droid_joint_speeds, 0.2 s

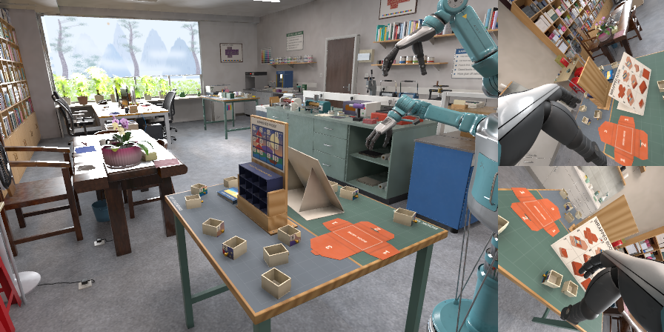R joints 111 48 -85 113 72 -76 29, 530 -177 258, 14 -22 -97, 83 55 0, 72, tips 15 3 124, 21 90 125, 4 90 125. L joints 145 -1 -33 10 35 -108 6, 544 191 600, 1 0 -100, -100 0 -1, 96, tips 15 12 123, 21 -106 124, 4 -106 125. Torso joints 285. Base. Camera 834 1338 628, 20 -93 -30, -98 -20 -3

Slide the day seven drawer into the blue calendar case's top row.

[-0.15, -0.08, -0.06, -0.05, -0.16, 0.17, -0.12, 0.25, 0.000, 0.000, 0.000, 0.000, 0.000, 0.000, 0.000, 0.000, 0.000, -0.01, 0.01, 0.00, 0.02, 0.00, -0.01, 0.01, 0.00, 0.000, 0.000, 0.000, 0.000, 0.000, 0.000, 0.000, 0.000, 0.000, 0.000, 0.000, 0.000, 0.00]
